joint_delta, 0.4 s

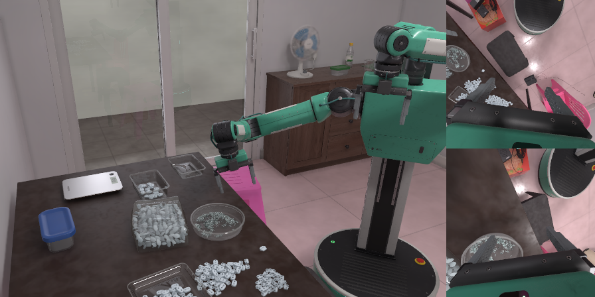R joints 29 66 -11 92 83 -110 -18, 515 -541 97, -4 24 -97, -50 84 23, 110. L joints 133 -5 -107 59 -44 97 -120, 567 -112 432, 0 0 -100, 0 100 0, 110. Torso joints 517. Camera 1693 -143 796, -85 -33 -41, -36 93 1

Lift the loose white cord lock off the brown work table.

R654449328465469517417500
